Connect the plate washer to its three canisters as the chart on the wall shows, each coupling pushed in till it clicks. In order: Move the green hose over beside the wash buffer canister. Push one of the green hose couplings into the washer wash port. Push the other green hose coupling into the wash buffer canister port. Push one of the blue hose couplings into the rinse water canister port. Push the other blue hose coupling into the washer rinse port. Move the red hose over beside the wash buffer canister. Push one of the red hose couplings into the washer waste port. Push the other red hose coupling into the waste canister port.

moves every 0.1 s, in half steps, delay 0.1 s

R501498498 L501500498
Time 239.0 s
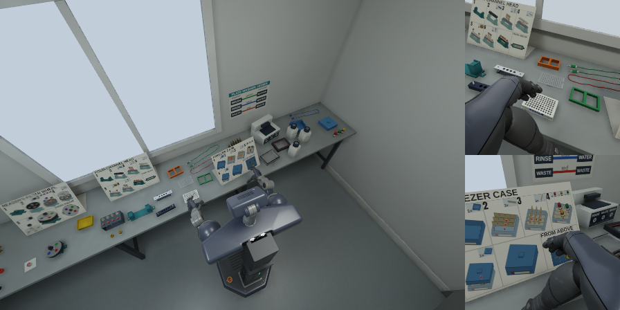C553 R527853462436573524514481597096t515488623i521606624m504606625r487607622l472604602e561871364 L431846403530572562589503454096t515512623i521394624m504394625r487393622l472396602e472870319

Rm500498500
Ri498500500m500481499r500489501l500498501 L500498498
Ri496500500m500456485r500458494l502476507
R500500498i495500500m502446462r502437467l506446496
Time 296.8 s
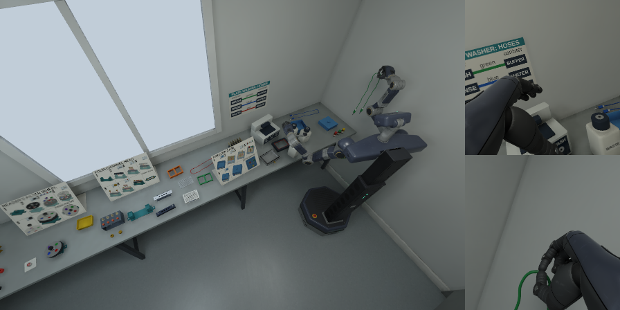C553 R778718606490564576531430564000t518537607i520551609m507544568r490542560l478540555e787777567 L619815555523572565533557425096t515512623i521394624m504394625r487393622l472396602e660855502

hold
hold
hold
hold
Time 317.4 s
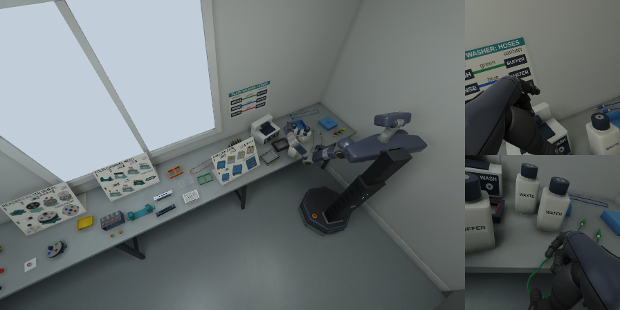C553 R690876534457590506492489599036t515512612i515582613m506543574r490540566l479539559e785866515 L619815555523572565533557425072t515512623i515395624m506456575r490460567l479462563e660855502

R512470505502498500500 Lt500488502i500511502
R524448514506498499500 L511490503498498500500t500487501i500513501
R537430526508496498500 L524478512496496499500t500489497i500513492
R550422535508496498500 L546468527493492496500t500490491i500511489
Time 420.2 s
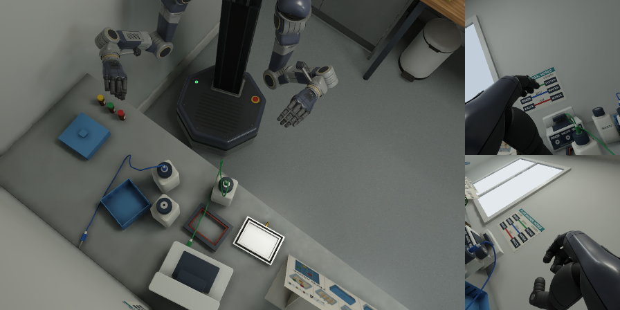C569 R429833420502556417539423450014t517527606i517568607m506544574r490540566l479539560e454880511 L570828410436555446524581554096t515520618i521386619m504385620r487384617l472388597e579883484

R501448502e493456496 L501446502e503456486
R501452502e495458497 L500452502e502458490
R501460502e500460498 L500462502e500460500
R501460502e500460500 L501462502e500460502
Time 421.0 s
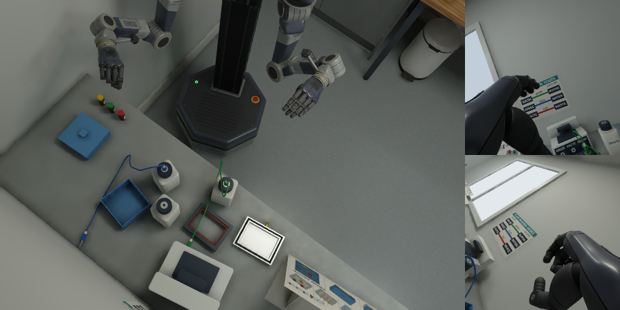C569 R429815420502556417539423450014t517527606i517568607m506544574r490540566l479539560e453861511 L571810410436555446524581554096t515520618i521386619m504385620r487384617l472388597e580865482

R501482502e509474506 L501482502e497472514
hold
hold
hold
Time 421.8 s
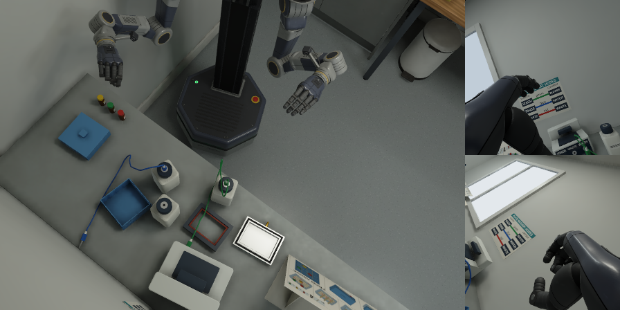C569 R429811420502556417539423450014t517527606i517568607m506544574r490540566l479539560e454856512 L570806409436555446524581554096t515520618i521386619m504385620r487384617l472388597e579860484

B518504522
B526506532
B533508542
B541510550
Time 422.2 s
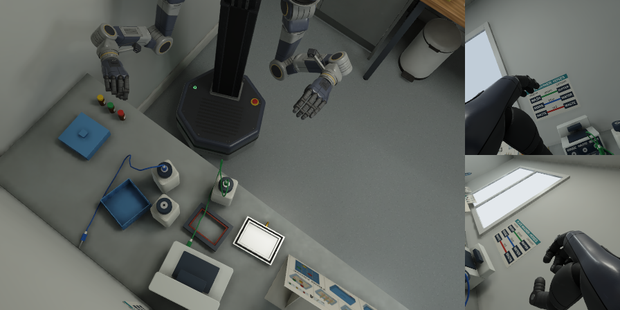C569 R437811404509555417543423453014t517527606i517568607m506544574r490540566l479539560e455856500 L579806405440555441520581555096t515520618i521386619m504385620r487384617l472388597e582860480

B546511557
B550512563
B553514568
B556515570
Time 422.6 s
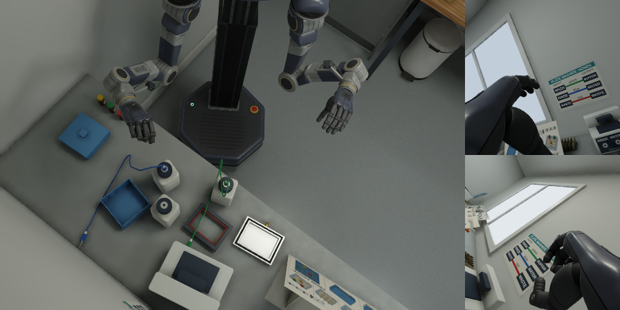C569 R459811372522556420550423460014t517527606i517568607m506544574r490540566l479539560e462856466 L599806394450555433511581558096t515520618i521386619m504385620r487384617l472388597e591860469

L505500503500500500500 B557515571
B556515570
B554514568
B551513564
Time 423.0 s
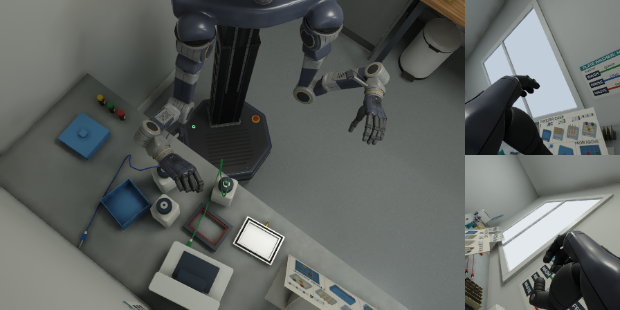C569 R502811330540556427558423473014t517527606i517568607m506544574r490540566l479539560e479856427 L633806385468555423497581559096t515520618i521386619m504385620r487384617l472388597e604860457

B546511559
B540510551
B534508543
B527506534
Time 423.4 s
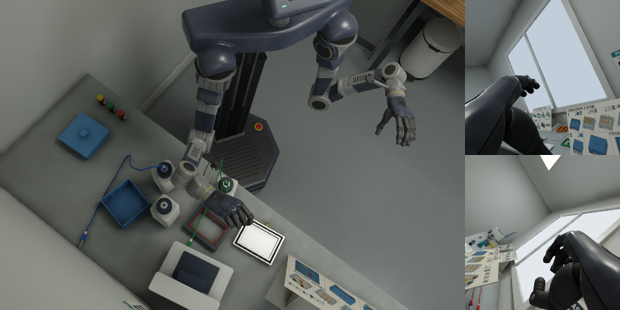C569 R538811307552556435562423484014t517527606i517568607m506544574r490540566l479539560e500856398 L657806385482555418487581557096t515520618i521386619m504385620r487384617l472388597e617860450

B519504524
B510502513
hold
hold
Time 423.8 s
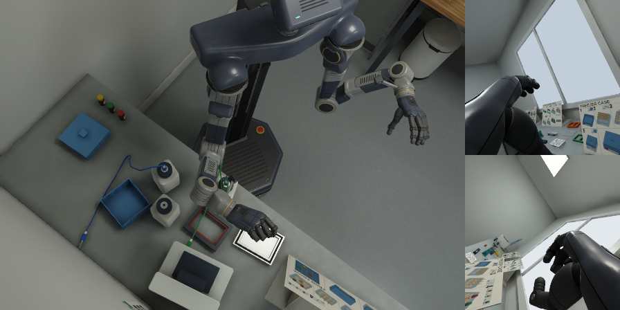C569 R552811301556556439563423487014t517527606i517568607m506544574r490540566l479539560e510856387 L666806386487555417483581556096t515520618i521386619m504385620r487384617l472388597e623860448

hold
hold
hold
hold
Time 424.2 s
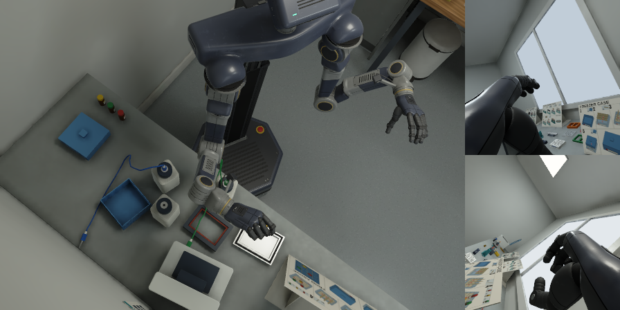C569 R551811302556555439562423487014t517527606i517568607m506544574r490540566l479539560e510856387 L665806386487555417483581556096t515520618i521386619m504385620r487384617l472388597e623860448

hold
hold
hold
hold
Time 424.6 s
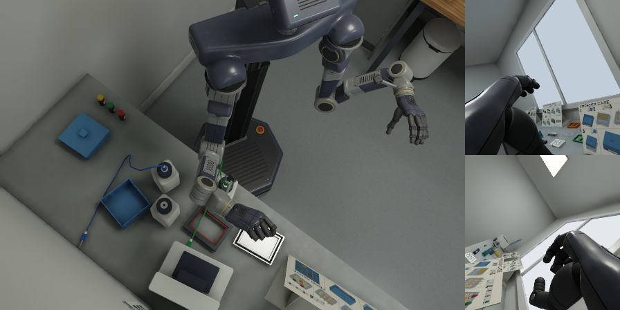C569 R551811301556555439562423488014t517527606i517568607m506544574r490540566l479539560e510856387 L665806386487555417483581556096t515520618i521386619m504385620r487384617l472388597e623860448

R507502489503506497500
R512506476506512493500
R510512465507520489500
R502518457509528486500
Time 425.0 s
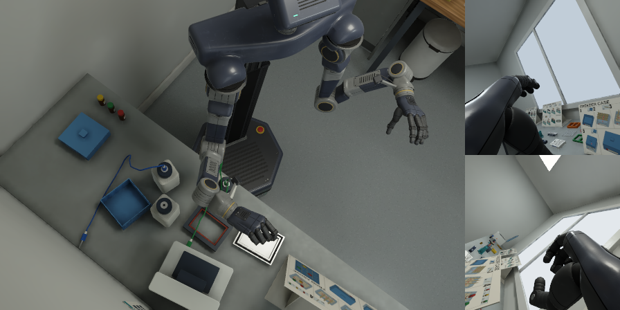C569 R553812297554555437559421481014t517527606i517568607m506544574r490540566l479539560e511856387 L665806386487555417483581556096t515520618i521386619m504385620r487384617l472388597e623860448

R490524457512532482500
R475526459512534482500
R464530463510532484500
R454532469510532484500
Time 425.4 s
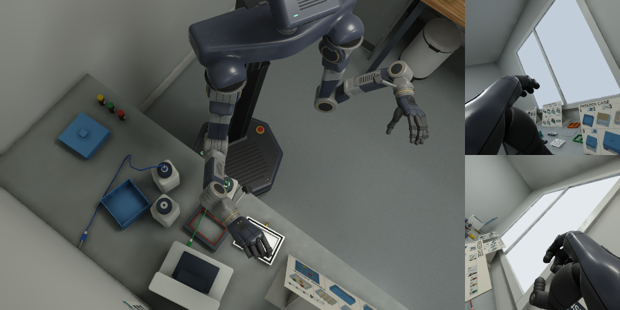C569 R549817287545555430542418462014t517527606i517568607m506544574r490540566l479539560e514858391 L665806386487555417483581556096t515520618i521386619m504385620r487384617l472388597e623860448

R443534472512532482500
R438534477512532482500
R432536482510534484500
R429536488510534484500
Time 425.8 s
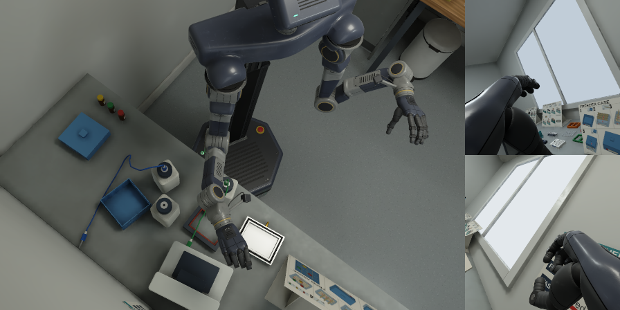C569 R536825281535557425519418447014t517527606i517568607m506544574r490540566l479539560e515859396 L665806386487555417483581556096t515520618i521386619m504385620r487384617l472388597e623860448

R424538491510532484500
R419540494512532484500
R417540497512532484500
R416542501510532484500
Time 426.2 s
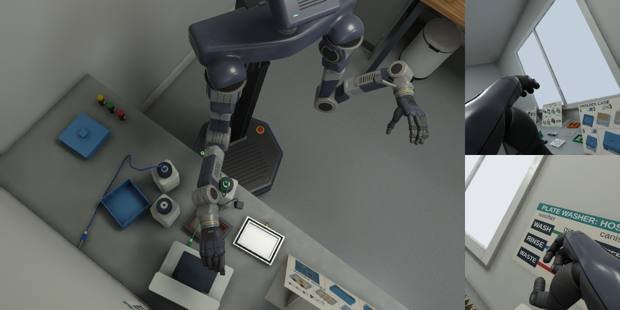C569 R519834278523559423495422438014t517527606i517568607m506544574r490540566l479539560e516860401 L665806386487555417483581556096t515520618i521386619m504385620r487384617l472388597e623860448

R413542504510532484500
R412542506510532484500
R410544508510534484500
R409544512510534484500
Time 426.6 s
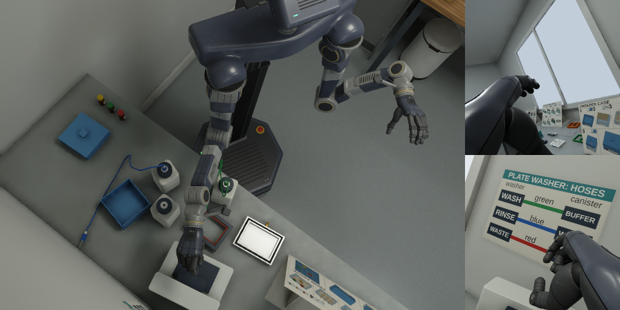C569 R502843279514563423473428436014t517527606i517568607m506544574r490540566l479539560e517861404 L665806386487555417483581556096t515520618i521386619m504385620r487384617l472388597e623860448

R409544514512532482500
R406544515510532482500
R408544517510532484500
R409544522510532484500
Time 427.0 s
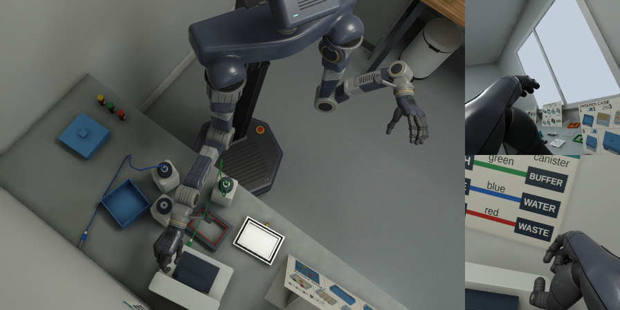C569 R478855282502568427446439442014t517527606i517568607m506544574r490540566l479539560e519861403 L665806386487555417483581556096t515520618i521386619m504385620r487384617l472388597e623860448

R406546523510534482500
R406546523510534482500
R408546526510532484500
R409546528510532484500
